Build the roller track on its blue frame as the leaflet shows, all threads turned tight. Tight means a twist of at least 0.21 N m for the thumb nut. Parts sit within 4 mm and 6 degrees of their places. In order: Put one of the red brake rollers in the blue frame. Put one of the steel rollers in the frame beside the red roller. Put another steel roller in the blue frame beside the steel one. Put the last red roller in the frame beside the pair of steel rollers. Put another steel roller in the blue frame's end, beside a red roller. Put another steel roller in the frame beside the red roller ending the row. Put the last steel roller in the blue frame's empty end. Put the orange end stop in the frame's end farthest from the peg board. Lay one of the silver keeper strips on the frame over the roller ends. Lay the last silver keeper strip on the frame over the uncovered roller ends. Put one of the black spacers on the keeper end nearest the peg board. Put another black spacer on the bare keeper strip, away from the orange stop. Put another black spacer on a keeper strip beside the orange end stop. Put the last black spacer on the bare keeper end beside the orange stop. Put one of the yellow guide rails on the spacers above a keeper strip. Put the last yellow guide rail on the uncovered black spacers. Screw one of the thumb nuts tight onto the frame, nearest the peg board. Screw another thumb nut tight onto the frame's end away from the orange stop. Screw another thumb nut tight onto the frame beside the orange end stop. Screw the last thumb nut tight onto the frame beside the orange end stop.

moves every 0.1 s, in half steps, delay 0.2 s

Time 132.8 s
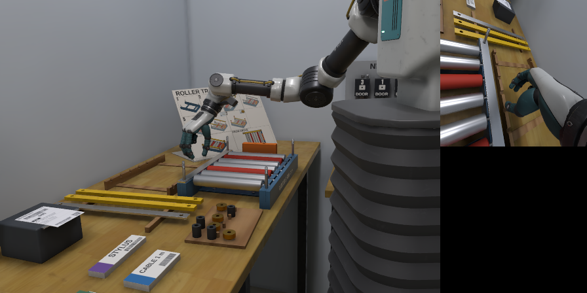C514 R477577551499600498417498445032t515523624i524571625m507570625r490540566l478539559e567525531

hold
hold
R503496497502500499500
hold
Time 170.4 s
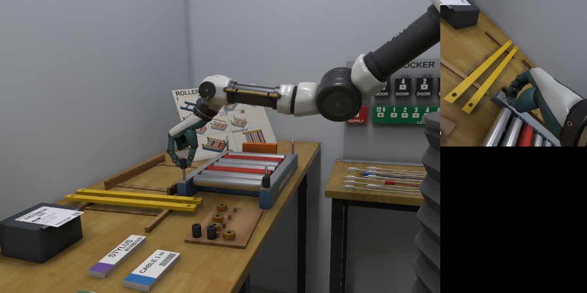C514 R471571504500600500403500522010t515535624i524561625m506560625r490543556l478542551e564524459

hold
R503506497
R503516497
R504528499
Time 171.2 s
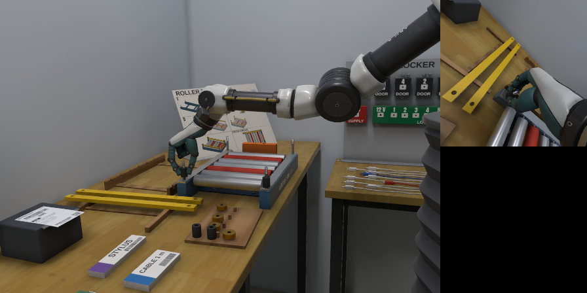C514 R471578504500600500403500522010t515535624i524561625m506560625r490543556l478542551e563524458

hold
hold
Rt501514495i498490496m500494497
Rt500505499i499497499m500498499
Rt500499500i500501500m500501500
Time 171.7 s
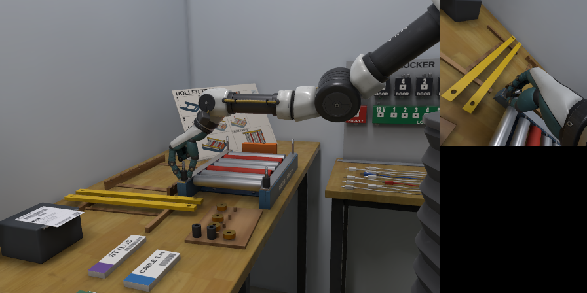C514 R471579504500600500403500522010t515535624i524561625m506560625r490543556l478542551e563524458

Rt500497500i500503500m500503500
R503498497t500495500i500504500m500505500
Rt500491500i500507500m500509500r500498504l501498504
Rt500493500i499507500m500506501r500499503l500499503
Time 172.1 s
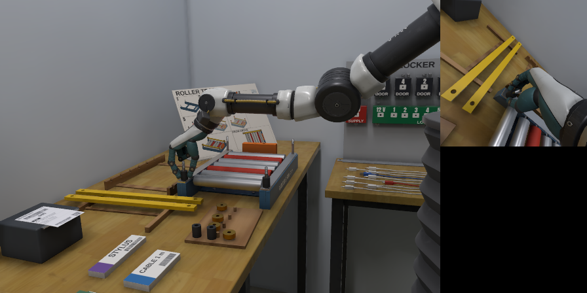C514 R471579504500600500403500522015t515533624i524564626m506562625r490543556l478542551e563524458

Ri500503500r500498507l501498506
Rm501500500r500500504l500499503
Ri500498500r500500504l500500503
R502492496r500500502l500500502
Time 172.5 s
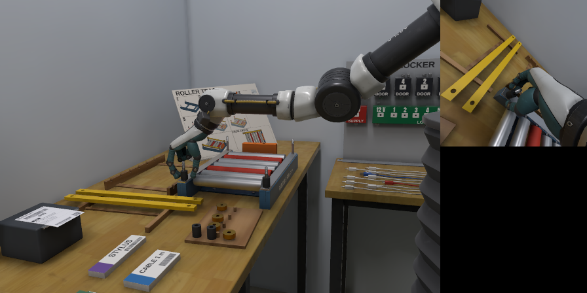C514 R471580504500600500403500522029t515525624i524570626m506569626r490541562l478540556e563524458

R500474494501498502500r500500502l501499502
R500456487500492500500l501499502
R488458455500470500500r500500501
R480472420500446500500r500499501
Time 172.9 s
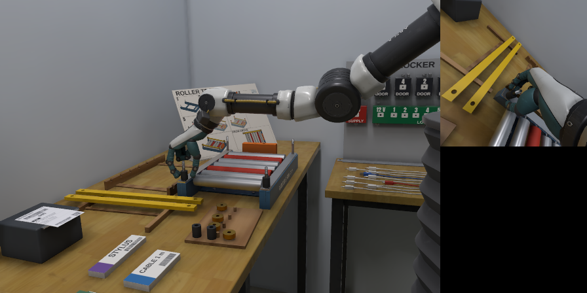C514 R471578504500600500402500522029t515525624i524569626m507568625r490541564l478539558e563524458

R480486396500432500500
R488492387500428500500
R504496387500432500500
R515496385498432501500
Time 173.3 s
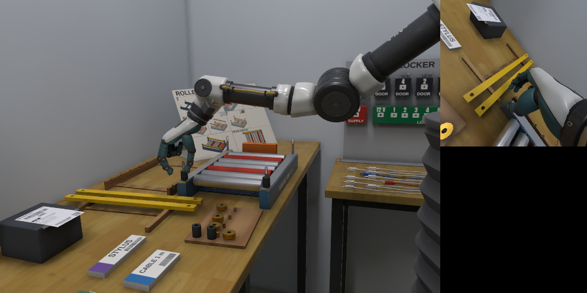C514 R468573490500600500401500490029t515525624i524569626m507568625r490540566l479539559e561524456

R527496390500438500500
R536496391499440498500
R543498393499444498500
R547500395499446498500
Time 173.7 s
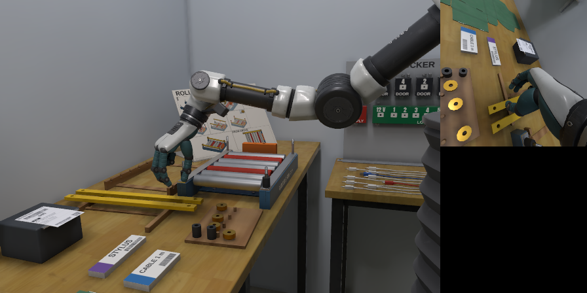C514 R469572468499600501416500446029t515525624i524569626m507568625r490540566l479539559e561527451

R548508402499452498500
R545518414499458498500
R535532442499472498500
R518536472500486500500
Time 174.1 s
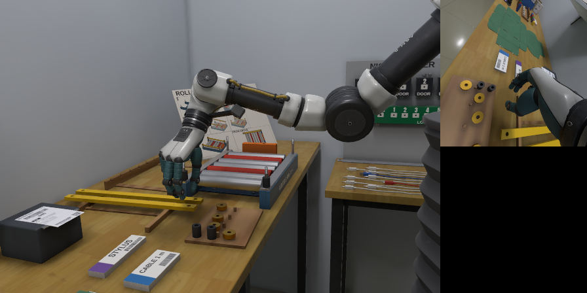C514 R479574445499600500445500416029t515525624i524569626m507568625r490540566l479539559e565535443

R508524491
R502508496
hold
hold
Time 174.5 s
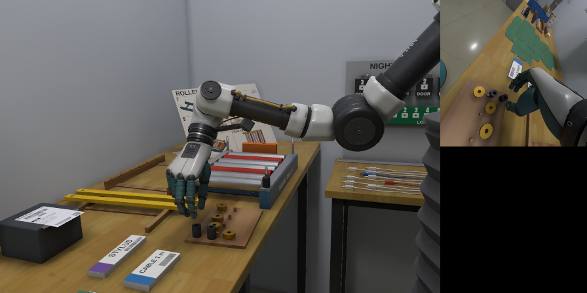C514 R482580439500600500454500411029t515525624i524569626m507568625r490540566l479539559e567537440

hold
R500508500
R501524502
R501540502499502498500
R503546500
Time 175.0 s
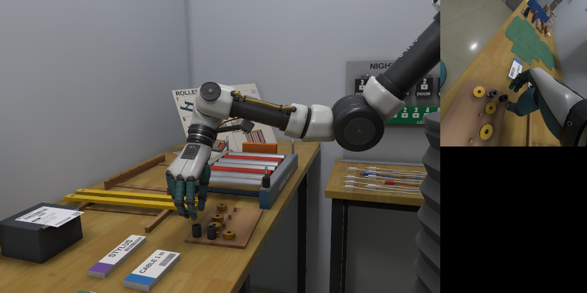C514 R482581439500600500453500412029t515525624i524569626m507568625r490540566l479539559e566537440

R502536499
R502520499
R502506499
R502500499
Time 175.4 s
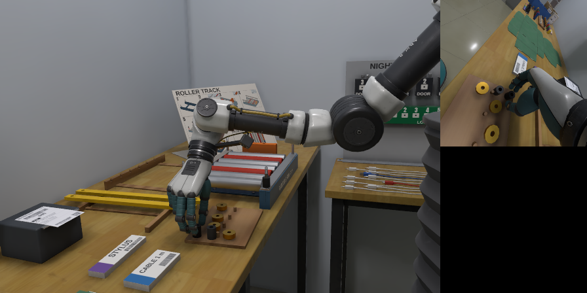C514 R482589440501600499453500412029t515525624i524569626m507568625r490540566l479539559e566537439

hold
hold
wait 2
R502484499
R502472499
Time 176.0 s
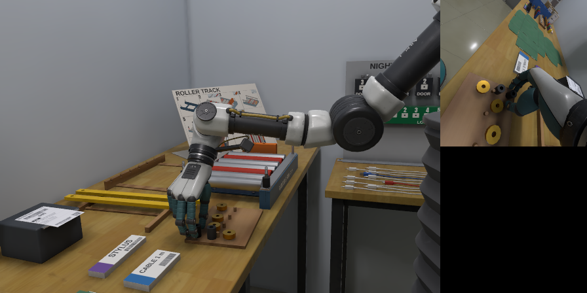C514 R482591440500600500453500412029t515525624i524569626m507568625r490540566l479539559e566536439

R502458499
R503450497
R503454497
R503464497
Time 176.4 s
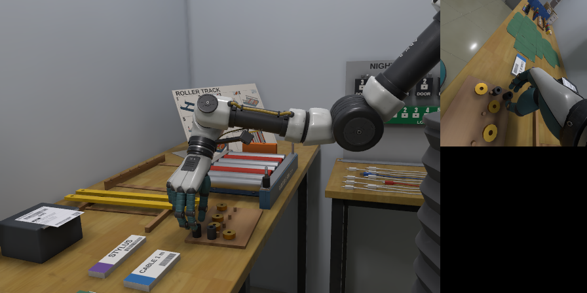C514 R482584440500600500453500412029t515525624i524569626m507568625r490540566l479539559e566536440

R503480497
hold
R500496497
hold
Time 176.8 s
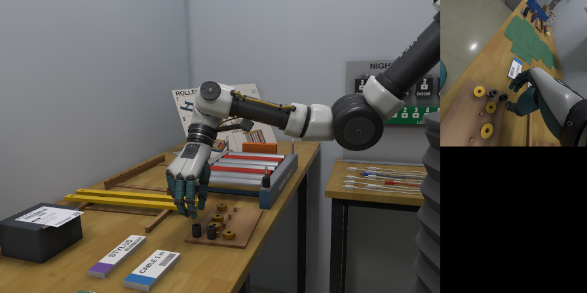C514 R482580440500600500453500412029t515525624i524569626m507568625r490540566l479539559e566536441

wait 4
R500498497
hold
hold
hold
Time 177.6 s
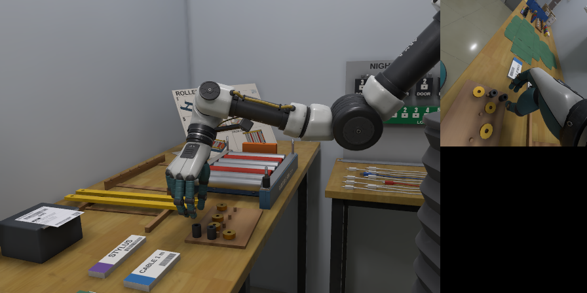C514 R482580439500600500453500412029t515525624i524569626m507568625r490540566l479539559e566536441

R503508500501498502500
R503524500
R503540497
R503546497
R502536499
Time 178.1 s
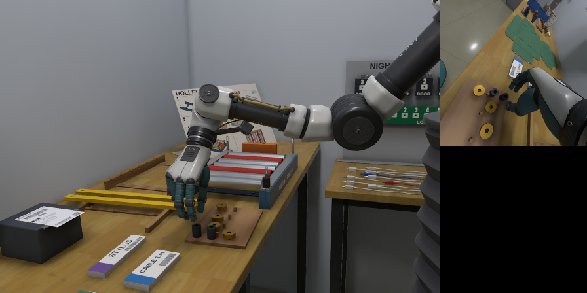C514 R482582440500600500453500412029t515525624i524569626m507568625r490540566l479539559e566536440

R503522500
R502508499
hold
hold
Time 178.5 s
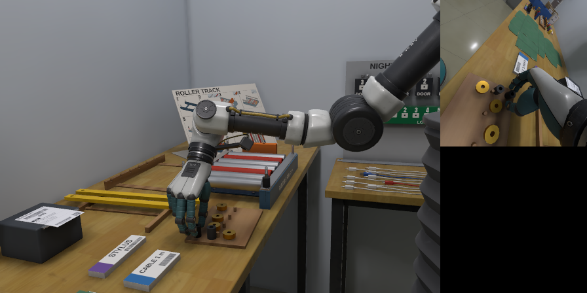C514 R482590440500600500453500412029t515525624i524569626m507568625r490540566l479539559e565536439

hold
Rt500511500i500489500m500489500
Rt501505499i500497499m500498499
Rt500503500i500496500m500497500
Rt500503500i500495500m500495500
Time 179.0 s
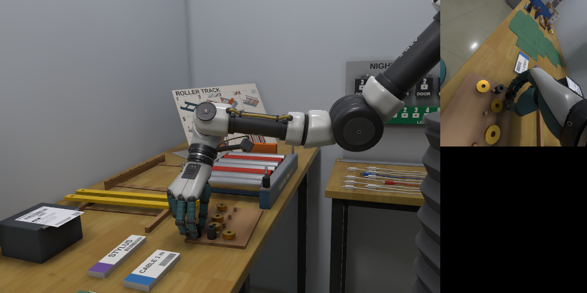C514 R482591440500600500453500412024t515527624i524566626m507566625r490540566l479539559e565536439

Rt500502500i500496500m500496500
Rt500504500i500495500m500495500
Rt501507498i499496498m499498499
Rt502515495i498492497m499495497r500500497l500500498
